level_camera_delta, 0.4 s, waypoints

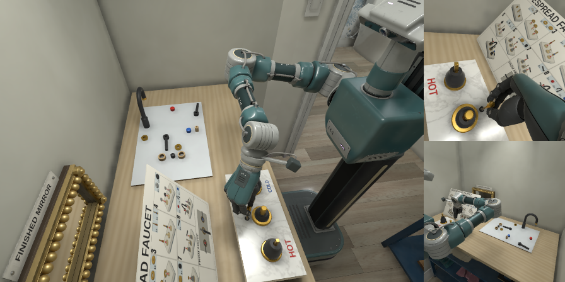R 92 595 283, 19 98 -2, -65 11 -75, 4, tips 15 36 124, 24 58 126, 6 53 124, -10 41 60, -22 40 55. Base. Camera 717, -2 74 68, 100 2 0

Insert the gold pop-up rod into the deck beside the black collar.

R501502500500500500501t500499500i500501500l501500500 B500500500
